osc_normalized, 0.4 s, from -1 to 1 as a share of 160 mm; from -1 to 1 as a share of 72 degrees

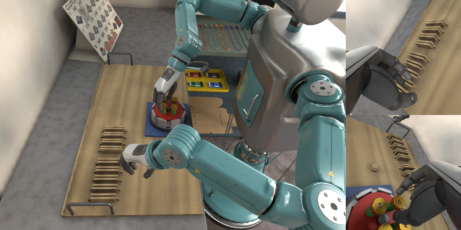R 468 58 963, 2 3 -100, 75 67 3, 15, tips 8 26 124, 22 68 126, 6 44 74. L 539 338 975, 0 1 -100, -90 44 0, 25, tips 15 -27 124, 24 -67 125, 6 -67 125. Base. Camera 508 676 1552, -8 -69 -72, -100 4 8

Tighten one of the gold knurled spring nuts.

[0.000, 0.000, 0.000, 0.000, 0.000, 0.000, 1.00, 0.003, 0.061, -0.004, -0.002, -0.061, -0.008, 0.000, 0.000, 0.000, 0.000, 0.000, 0.000, 0.000, 0.000, 0.000, 0.47, 0.000, 0.000, 0.000, 0.000, 0.000, 0.000, 0.000, 0.000, 0.000, 0.000, 0.000, 0.000]
